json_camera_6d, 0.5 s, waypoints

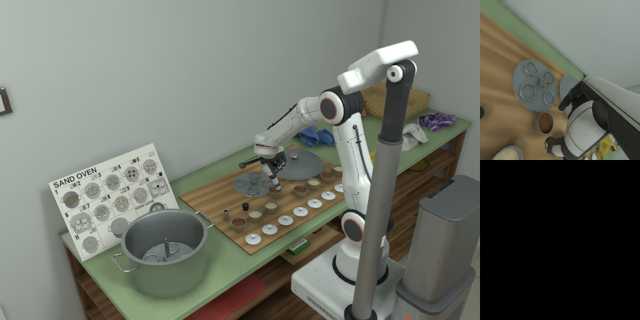R 145 84 1838, 35 78 52, -15 -50 85, 45, tips 22 21 176, 21 112 178, 9 61 106, -14 57 94, -31 56 84. Base. Camera 1110, -2 -86 -51
{"arm": {"position": [0.145, 0.084, 1.838], "rotation": [-0.924, 0.378, 0.057, -0.152, -0.501, 0.852], "gripper": 0.045, "thumb": [0.022, 0.021, 0.176], "index": [0.021, 0.112, 0.178], "middle": [0.009, 0.061, 0.106], "ring": [-0.014, 0.057, 0.094], "little": [-0.031, 0.056, 0.084]}, "base": [0.000, 0.000, 0.000]}

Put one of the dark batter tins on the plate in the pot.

{"arm": {"position": [0.145, 0.123, 1.861], "rotation": [-0.925, 0.375, 0.058, -0.152, -0.508, 0.848], "gripper": 0.045, "thumb": [0.021, 0.020, 0.176], "index": [0.021, 0.112, 0.178], "middle": [0.009, 0.061, 0.106], "ring": [-0.015, 0.057, 0.094], "little": [-0.030, 0.056, 0.085]}, "base": [0.000, 0.000, 0.000]}
